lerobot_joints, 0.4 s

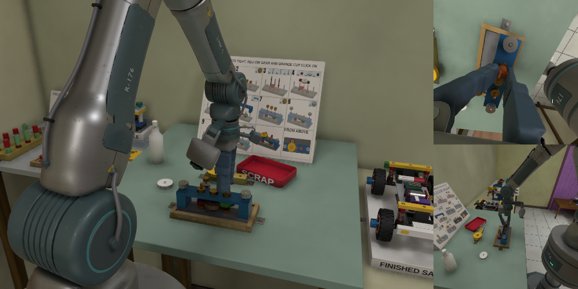R joints 31 24 118 -1 40 -99, 418 -236 98, -5 2 -100, -93 36 5, 15. Torso joints 317. Base. Camera -412 -162 579, 91 -6 -40, -7 -100 0
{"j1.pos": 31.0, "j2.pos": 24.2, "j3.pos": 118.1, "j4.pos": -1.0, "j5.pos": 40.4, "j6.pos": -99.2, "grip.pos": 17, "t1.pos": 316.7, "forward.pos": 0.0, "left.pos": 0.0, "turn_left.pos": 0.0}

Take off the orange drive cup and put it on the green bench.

{"j1.pos": 31.0, "j2.pos": 23.5, "j3.pos": 118.0, "j4.pos": -1.0, "j5.pos": 41.2, "j6.pos": -99.2, "grip.pos": 9, "t1.pos": 316.7, "forward.pos": 0.0, "left.pos": -0.1, "turn_left.pos": 0.0}
